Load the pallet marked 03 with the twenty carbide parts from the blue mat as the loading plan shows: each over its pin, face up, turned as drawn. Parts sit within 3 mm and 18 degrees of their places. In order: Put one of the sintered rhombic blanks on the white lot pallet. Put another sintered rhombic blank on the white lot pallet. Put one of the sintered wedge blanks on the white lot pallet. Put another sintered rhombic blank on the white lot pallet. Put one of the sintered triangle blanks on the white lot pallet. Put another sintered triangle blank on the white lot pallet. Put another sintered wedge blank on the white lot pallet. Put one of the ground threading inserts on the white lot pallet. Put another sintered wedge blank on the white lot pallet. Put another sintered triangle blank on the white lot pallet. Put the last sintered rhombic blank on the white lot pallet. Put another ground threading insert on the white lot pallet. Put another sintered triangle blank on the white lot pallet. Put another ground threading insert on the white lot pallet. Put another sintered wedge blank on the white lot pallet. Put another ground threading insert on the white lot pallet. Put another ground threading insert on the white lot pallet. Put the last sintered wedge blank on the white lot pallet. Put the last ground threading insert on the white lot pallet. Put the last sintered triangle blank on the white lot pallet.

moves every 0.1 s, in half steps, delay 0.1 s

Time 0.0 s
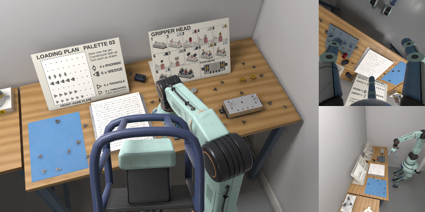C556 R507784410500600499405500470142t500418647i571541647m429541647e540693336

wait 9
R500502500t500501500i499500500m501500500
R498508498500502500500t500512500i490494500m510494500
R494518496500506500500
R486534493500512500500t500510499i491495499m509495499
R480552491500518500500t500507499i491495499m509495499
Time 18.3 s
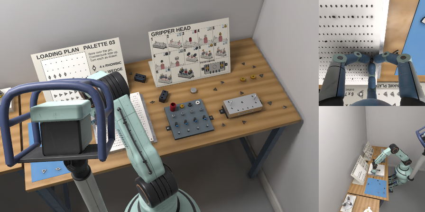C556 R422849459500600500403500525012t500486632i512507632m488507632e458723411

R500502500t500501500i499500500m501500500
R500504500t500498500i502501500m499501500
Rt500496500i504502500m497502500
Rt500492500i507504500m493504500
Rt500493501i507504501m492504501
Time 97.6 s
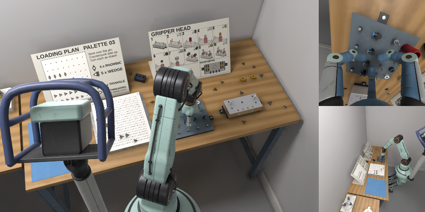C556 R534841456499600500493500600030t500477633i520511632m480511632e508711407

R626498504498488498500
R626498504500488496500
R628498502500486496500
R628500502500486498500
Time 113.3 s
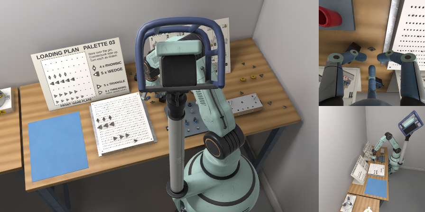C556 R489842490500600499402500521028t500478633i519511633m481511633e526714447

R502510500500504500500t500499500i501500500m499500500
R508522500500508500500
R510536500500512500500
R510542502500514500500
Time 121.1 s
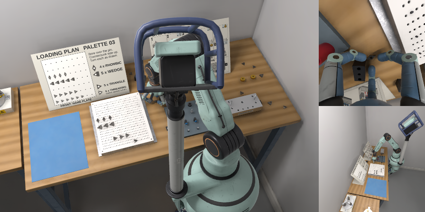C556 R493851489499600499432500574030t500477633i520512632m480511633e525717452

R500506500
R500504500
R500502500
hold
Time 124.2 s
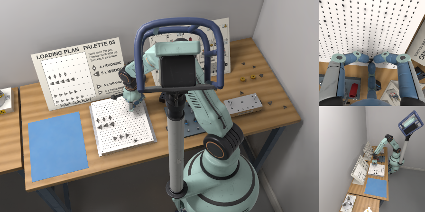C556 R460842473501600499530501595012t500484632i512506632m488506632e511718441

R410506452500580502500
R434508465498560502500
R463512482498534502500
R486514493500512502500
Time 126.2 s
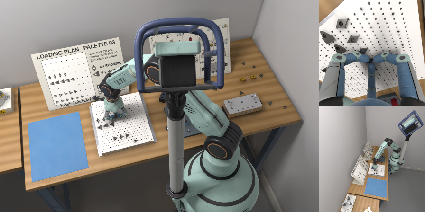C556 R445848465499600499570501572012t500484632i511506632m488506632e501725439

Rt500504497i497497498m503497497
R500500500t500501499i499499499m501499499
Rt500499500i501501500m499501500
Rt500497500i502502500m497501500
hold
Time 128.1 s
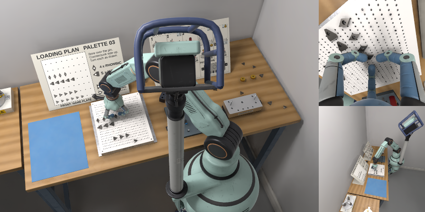C556 R446844467499600499566501575026t500479632i518510632m482510632e503723439

R532488550500434500500
R541490562502418500500
R545492568502410500500
R547494568502406498500
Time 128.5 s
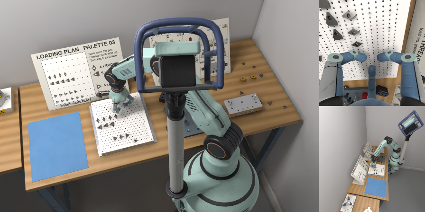C556 R453842478499600499519501598027t500478632i519511632m481511632e508722444

R547496568502404498500
R545496568500406500500
R547496570500404500500
R547496568502406500500
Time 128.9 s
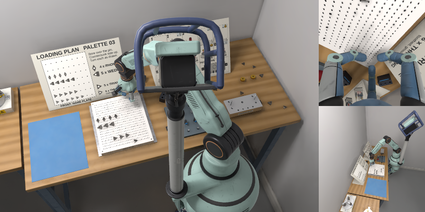C556 R463841493499600499449501586027t500478632i519511632m481511632e514723450

R545496566502406498500
R543496564502410498500
R534498552502428500500
R524498537502448500500
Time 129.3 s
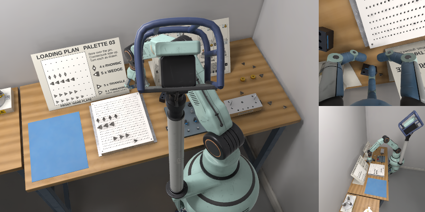C556 R471840506500600499409500541027t500478632i519511632m481511632e517725455

R515498523502470500500
R508500510500484498500
R504500506500490498500
R502500504
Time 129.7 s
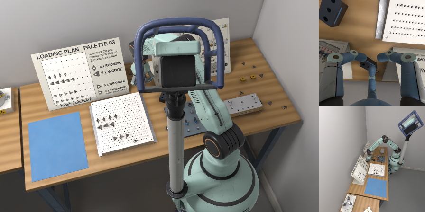C556 R475840512500600499401500514027t500478632i519511632m481511632e519726458

hold
hold
hold
R495500516500498500500
R490500534500496500500
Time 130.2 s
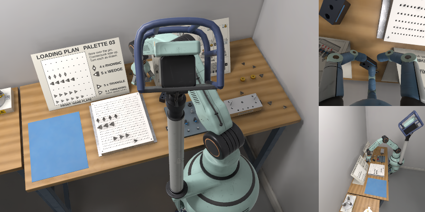C556 R475840513500600499401500513027t500478632i519511632m481511632e518727458

R484504551500496500500
R479506565500494500500
R479510571500492500500
R479514571502492502500
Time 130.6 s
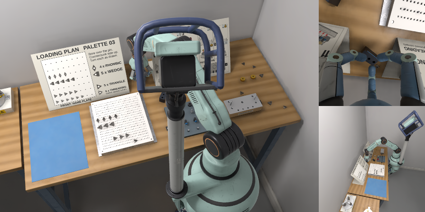C556 R472840523500600499400500509027t500478632i519511632m481511632e516734463

R481522563502490502500
R483528553500488502500
R480534535500488506500
R479536519500490510500
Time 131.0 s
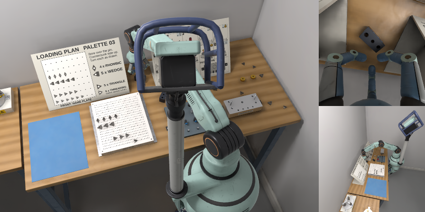C556 R467845538499600498400499500027t500478632i519511632m481511632e513753472

R476530503497494512500
R472524493497496514500
R472518491497498512500
R478510491498498508500
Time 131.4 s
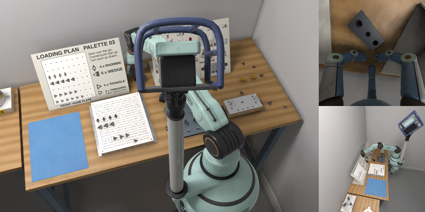C556 R462851538491600496400491496027t500478632i519511632m481511632e512757474

R488504495
R496500500500500502500
R500500500
hold
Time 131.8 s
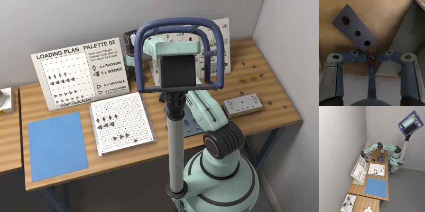C556 R458853537488599495401487495027t500478632i519511632m481511632e511758474

hold
R500506502t500505500i496498500m504498500
R500512504
R500514502t500505500i496498500m504498500
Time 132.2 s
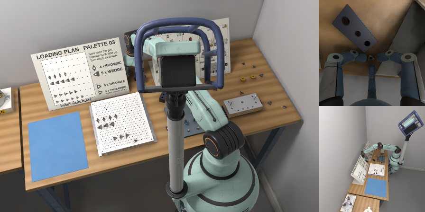C556 R459853537487599495401487495026t500479632i518510632m482511632e511758474

R500512500t500504500i496498500m504497500
Ri496498500m504497500
Rt500503500i496498500
Rt500501500i498499499m502499499
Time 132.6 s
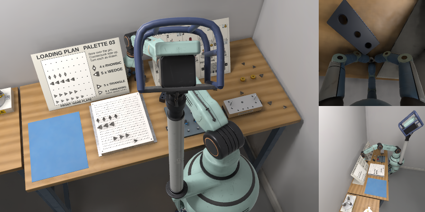C556 R458855537487599495401487495013t500485632i513507632m488507632e511760474

Rt500503498i495497497m505497497
Rt500499500i500499500m500500501
Rt500501499i498499499m502499499
Rt500503499i496498498m504498498
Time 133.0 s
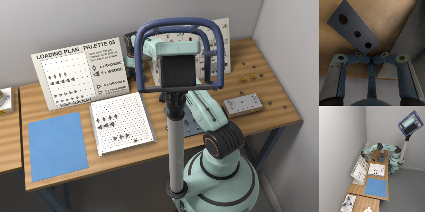C556 R458855537487599495401487495008t500487632i510506631m490506631e511760474

R506500502500502498500t500504498i495497497m505497497
R514500505502502494500i496498498
R524502509505502488500t500503499m504498498
R530502509505504486500t500502499i497498498m503498498
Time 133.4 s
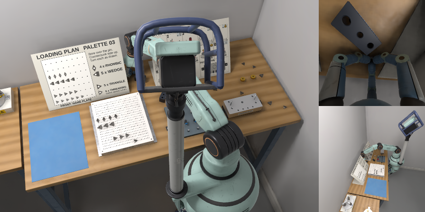C556 R461855538490599496401490496008t500487632i510506632m490506632e511760474

R528502509505504486500
R522502507502504490500
R512502505502502494500m502499498
Rt500501499i498499498
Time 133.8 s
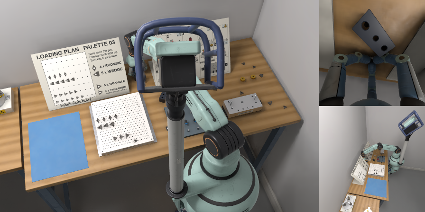C556 R466855540499600499400499499008t500487632i510506632m490506632e512759474

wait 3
Ri498499499m502499499
Ri499500500m501500500
R500500500t500499500i501501500m499501500
Rt500496500i503502500m497502500
Rt500494500i505503500m495503500
Rt500494501i507503501m493504501
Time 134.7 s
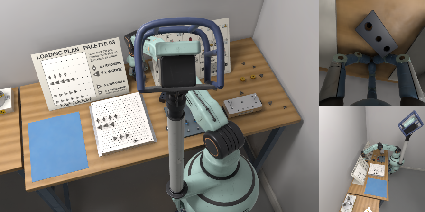C556 R466856540500600500400500499010t500486632i511507631m489507632e511759474

Rt500496501i505503501
Rt500497501
Ri502501500
Rm499500500
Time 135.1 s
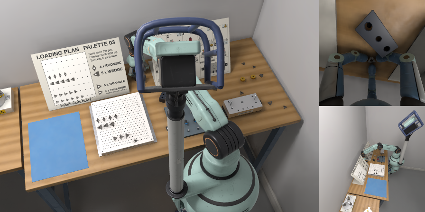C556 R466856540499600500400499499024t500480633i517510632m483510633e511759474

Ri501500500
R500498500
R500496500
R500492500
R498488498
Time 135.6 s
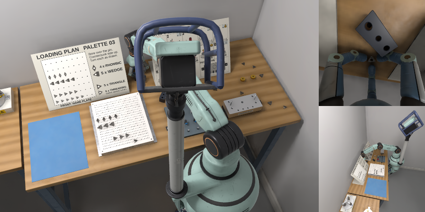C556 R466855540499600500400499499026t500479633i518510632m482510633e511759474

R498490498
R498492500
hold
hold
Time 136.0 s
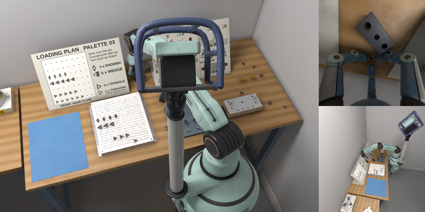C556 R466853540500600500400500499026t500479633i518510632m482510633e511758474

hold
R500508502t500505500i496498500m504498500
R500516504500498500500
R500518504t500505500i496498500m504498500
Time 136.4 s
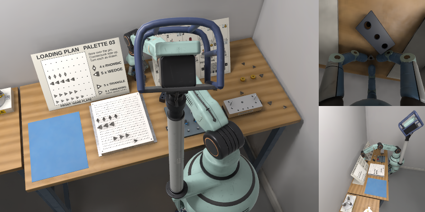C556 R466854540499600500400499498020t500483633i516509632m484509633e511759474

R500514502t500504500i496498500m504497500
R500508500t500504500i496498500m504497500
Rt500504500i496498500m504498500
R500504500t500504500i496498500m504498500
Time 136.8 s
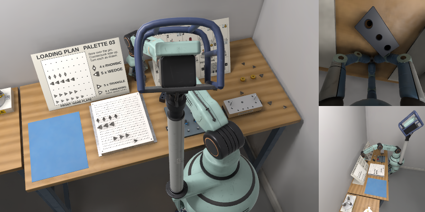C556 R466856541499600500400499498010t500487632i511507632m489506632e511761474

Rt500499500i500499500m501500500
Rt500501499i497498498m503499498
Rt500502498i496498497m504498497
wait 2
R500500500
R500498500
R500498500
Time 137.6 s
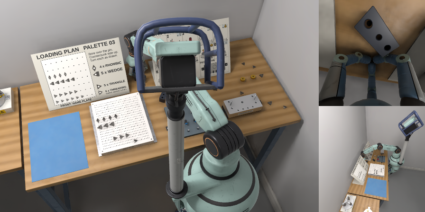C556 R466856541499600500400499498008t500488632i511506632m490506632e511761474

R500496500
R500488498i496498497m504497497
R500480498t500503498i495497497m505497497
R500470498
